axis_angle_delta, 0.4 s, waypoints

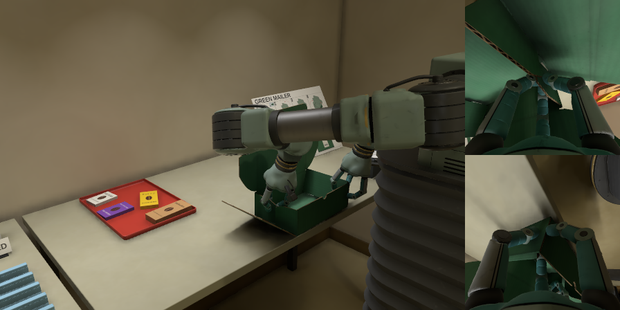R 429 -130 828, 31 2 -95, -47 87 -14, 19, tips 0 -14 143, 17 5 141, -19 9 144. L 515 113 831, 33 2 -94, -6 100 0, 0, tips 0 8 145, 2 -5 145, -8 -4 145. Base. Camera -221 874 1367, 72 -61 -33, -65 -76 -3

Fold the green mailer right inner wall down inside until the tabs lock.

right position: -0.6 -0.2 -0.6; rotation: -0.47 0.07 0.88 1.5; gripper: 0.4; thumb: 0.0 1.9 -1.1; index: -0.6 -0.9 -0.4; middle: 1.5 -1.0 -0.9
left position: -0.2 0.2 -1.4; rotation: 0.09 0.95 0.30 1.1; gripper: 2.3; thumb: 0.0 -2.1 -1.3; index: -2.3 1.7 -2.2; middle: 2.6 1.5 -2.0
base: 0.0 0.0 0.0
